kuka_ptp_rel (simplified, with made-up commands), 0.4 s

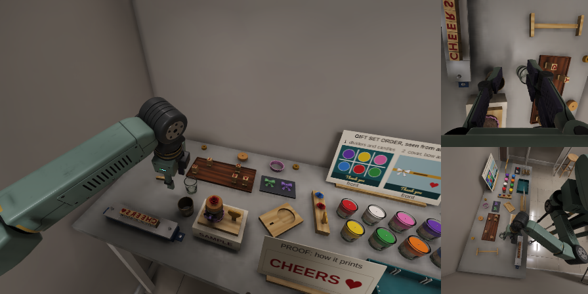R joints -106 98 69 127 87 95 -119, 545 284 124, 22 20 -96, 97 9 24, 41. Torso joints 617. Base. Camera 237 28 539, 74 26 -62, 33 -94 0

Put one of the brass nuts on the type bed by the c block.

PTP_REL {A1 13.51, A2 2.10, A3 2.51, A4 -4.27, A5 0.53, A6 -2.89, A7 -12.45}
GRIP(38.2)
